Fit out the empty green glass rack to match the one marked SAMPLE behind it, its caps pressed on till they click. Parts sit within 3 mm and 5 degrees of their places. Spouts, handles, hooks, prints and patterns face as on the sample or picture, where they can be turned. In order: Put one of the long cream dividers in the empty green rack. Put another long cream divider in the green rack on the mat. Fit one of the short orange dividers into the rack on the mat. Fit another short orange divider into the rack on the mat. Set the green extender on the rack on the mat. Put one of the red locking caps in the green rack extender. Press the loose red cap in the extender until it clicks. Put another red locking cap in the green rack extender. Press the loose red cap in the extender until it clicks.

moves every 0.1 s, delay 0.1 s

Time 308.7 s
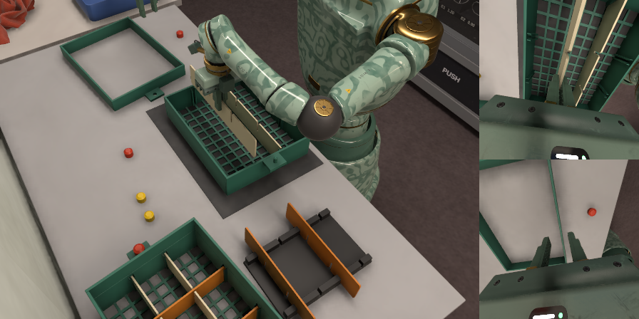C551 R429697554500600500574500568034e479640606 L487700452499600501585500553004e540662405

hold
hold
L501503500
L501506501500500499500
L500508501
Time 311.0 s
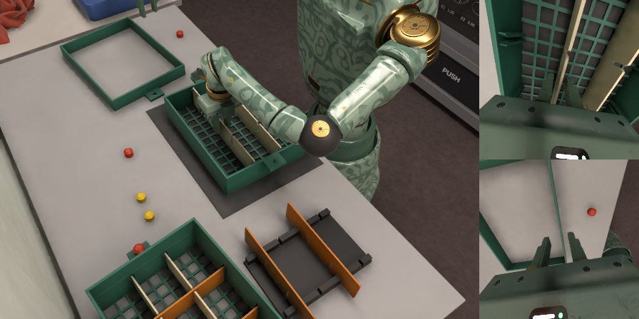C551 R429698554500600500574500568034e479640606 L487721452500600501584500554025e543678408

L500492500
L500479500
L505468493
L512463481
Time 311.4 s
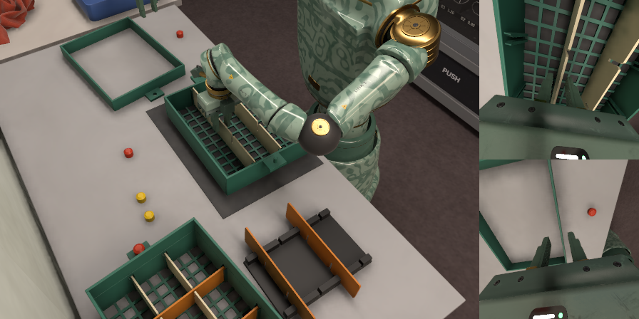C551 R429697554500600500574500568034e479640606 L487717452500600501584500554025e542675407

L520468470500500500506e519479474
L526478462e529487471
L528487457e536492470
L529492455e540496472
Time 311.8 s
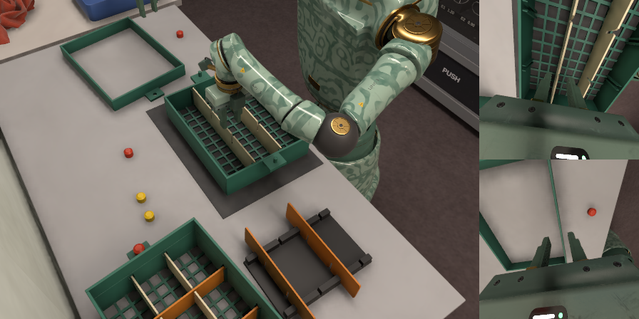C551 R429697554500600500574500568034e479640606 L495704440499600500584501554031e550666396

L530497454e542499475
L530499454500499499500e543501478
L530500454
L530501455
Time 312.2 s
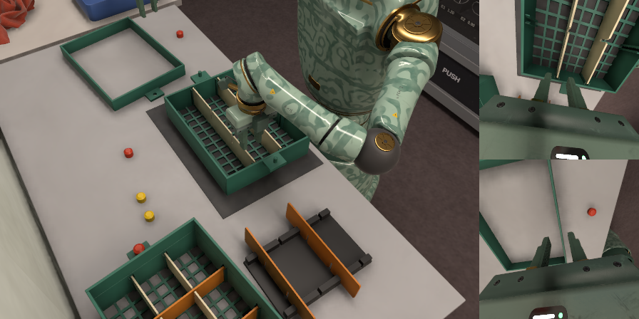C551 R429698554500600500574500568034e479640606 L507702420499600501584501554031e568665385

L530501455
L530503455
L529504455
L529504454
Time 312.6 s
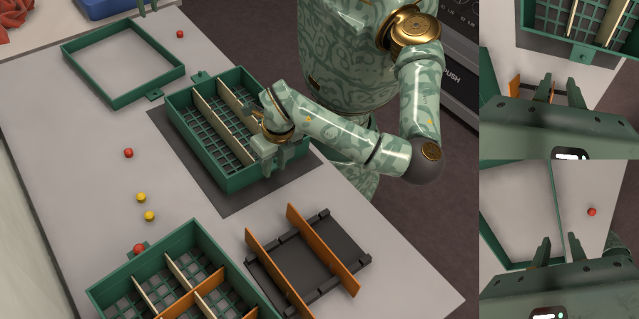C551 R430697554500600500574500568034e479640606 L520703400499600501584500554031e588665379

L529504455
L529505455e535499501
L528505457499499501500e531497502
L527504460e528496503
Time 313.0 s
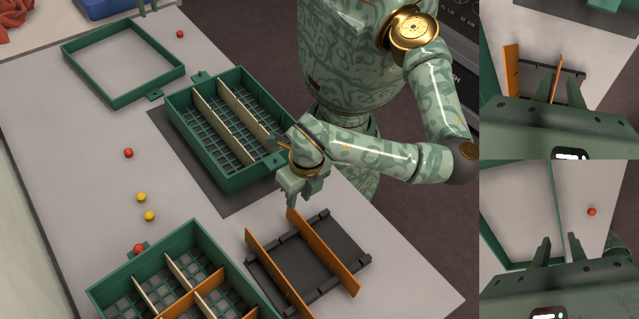C551 R430697554500600500574500568034e479640606 L533705380499600501584501554031e605664378

L523503465500500500500e519494502
L517503474e514496502
L511504483e507497501
L505505493e504500501
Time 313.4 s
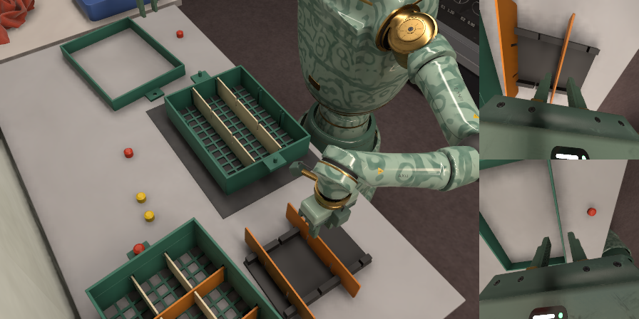C551 R430697554500600500574500568034e479640606 L543707364498600501584501555031e614662379

L501504499e500500500
L500502501
hold
hold
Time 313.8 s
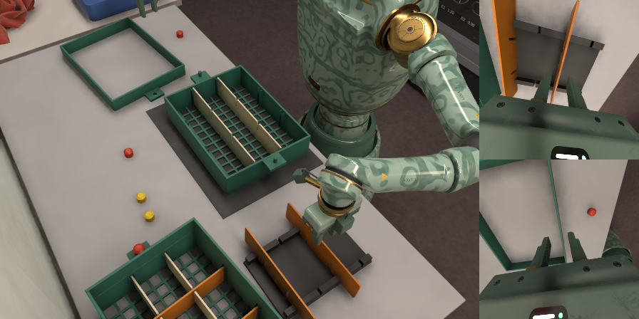C551 R429697554500600500574500568034e479640606 L544708363498600500584501555031e615662379

hold
L501509500
L501519500
L500522500
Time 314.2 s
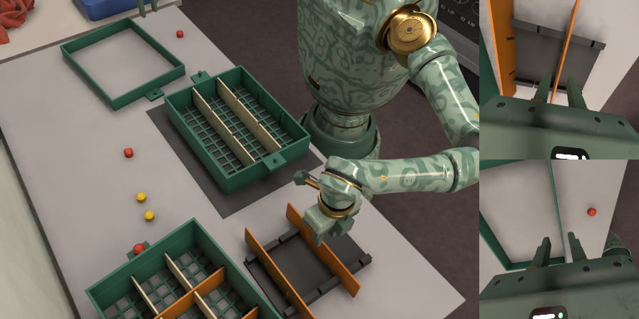C551 R429697554500600500574500568034e479640606 L544711363498600500584501555031e615662380

L500522500
L501518501
L501512501
L500506500
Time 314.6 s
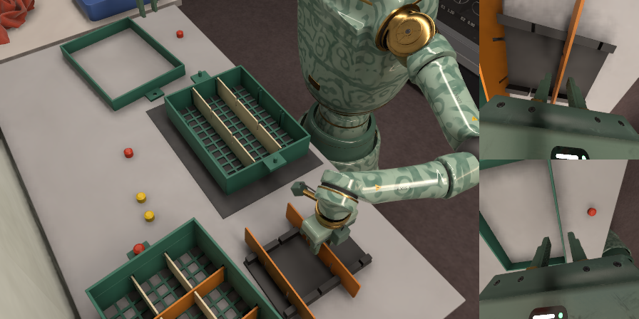C551 R429697554500600500574500568034e479640606 L544720363498600500584501555031e615664380

hold
hold
L501499501500500500470
hold
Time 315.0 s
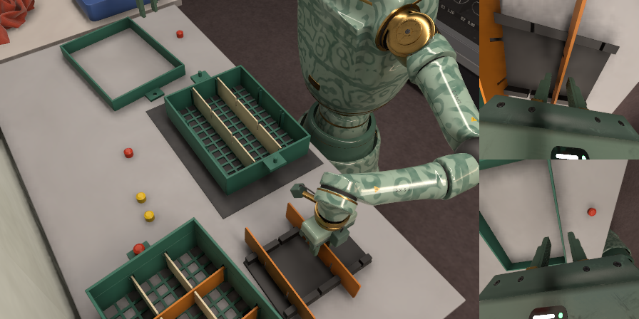C551 R429697554500600500574500568034e479640606 L544721362498600500584501555031e615665380

hold
hold
hold
hold
L500487500
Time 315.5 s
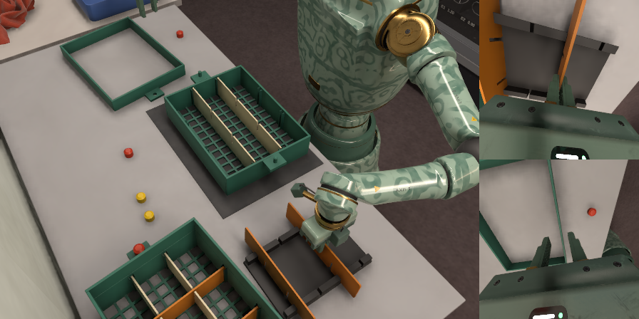C551 R429697554500600500574500568034e479640606 L544721363498600500584501555003e615665380

L499472501
L497461506499497500500
L494456512500494500500
L489459522500491500500
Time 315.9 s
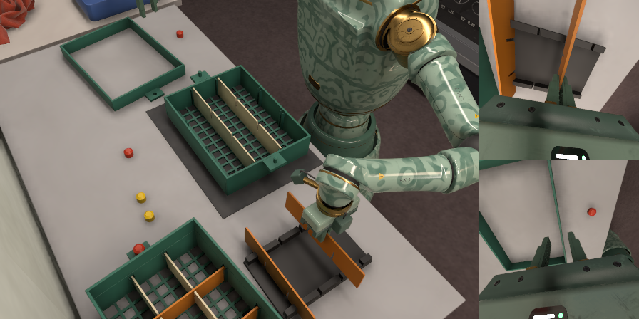C551 R430697554500600500574500568034e479640606 L543708365498600499582502557003e615662380

L483466531500487500500
L480474538501484500500
L479481541501483500500
L478487542501483499500
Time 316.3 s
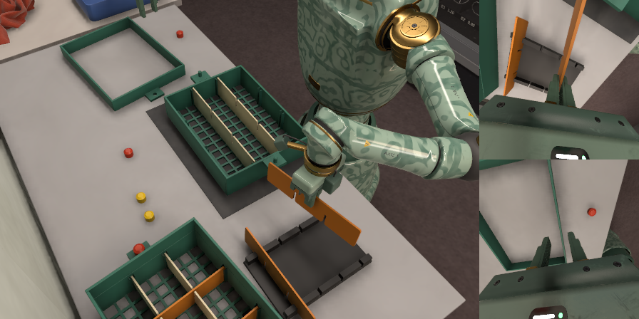C551 R429697554500600500574500568034e479640606 L536695379498600500568502573003e608660378

L478491542501482500500
L478494542500482500500
L479496543500482500500
L479498542501483500500
